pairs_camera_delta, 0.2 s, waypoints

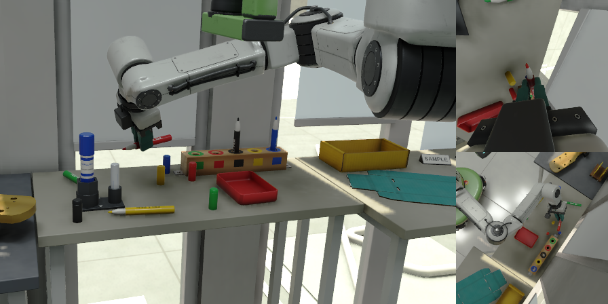R -181 -24 1131, -3 62 79, -59 -65 48, 13. Camera 420, 7 -95 -30

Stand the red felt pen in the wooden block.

position x=+20 y=-14 z=+8 rotation rx=+4.1 ry=+11.5 rz=+14.0 grip=-13
